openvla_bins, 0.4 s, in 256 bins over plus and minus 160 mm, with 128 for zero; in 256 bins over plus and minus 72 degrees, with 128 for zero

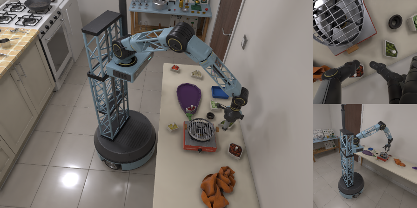R 453 140 1445, -3 65 76, 58 -61 54, 26, tips 0 -26 176, 30 125 157, 0 23 178, -30 117 163. Base. Camera 1278, 5 -69 -72

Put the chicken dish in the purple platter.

167 193 114 129 110 109 45 128 128 128 128 128 128 128 128 128 128 127 129 128 128 128
